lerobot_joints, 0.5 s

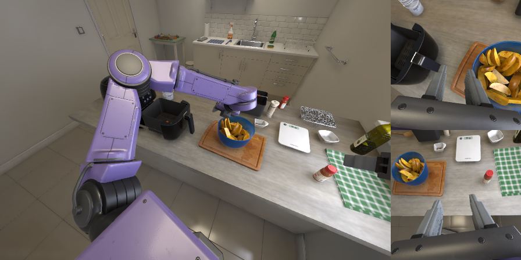R joints 106 63 109 125 58 99 12, 480 -168 370, 60 24 -76, 37 -93 0, 50. L joints 133 32 47 100 51 103 47, 581 274 253, 36 56 -74, 46 -80 -39, 36. Torso joints 827. Base. Head 38 46. Camera 113 49 644, 54 43 -72, 62 -78 0
{"right_j1.pos": 105.8, "right_j2.pos": 63.0, "right_j3.pos": 108.6, "right_j4.pos": 125.0, "right_j5.pos": 57.7, "right_j6.pos": 99.1, "right_j7.pos": 12.4, "right_grip.pos": 53, "left_j1.pos": 132.8, "left_j2.pos": 31.7, "left_j3.pos": 47.2, "left_j4.pos": 99.7, "left_j5.pos": 51.5, "left_j6.pos": 103.3, "left_j7.pos": 46.7, "left_grip.pos": 38, "t1.pos": 826.9, "forward.pos": 0.0, "left.pos": 0.0, "turn_left.pos": 0.0, "pan.pos": 38.3, "tilt.pos": 46.0}

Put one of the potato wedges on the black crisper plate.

{"right_j1.pos": 105.8, "right_j2.pos": 63.0, "right_j3.pos": 108.6, "right_j4.pos": 124.9, "right_j5.pos": 57.7, "right_j6.pos": 99.1, "right_j7.pos": 12.4, "right_grip.pos": 53, "left_j1.pos": 122.2, "left_j2.pos": 25.4, "left_j3.pos": 51.3, "left_j4.pos": 89.7, "left_j5.pos": 50.1, "left_j6.pos": 105.6, "left_j7.pos": 68.4, "left_grip.pos": 38, "t1.pos": 826.9, "forward.pos": 0.0, "left.pos": 0.0, "turn_left.pos": 0.0, "pan.pos": 38.3, "tilt.pos": 46.0}
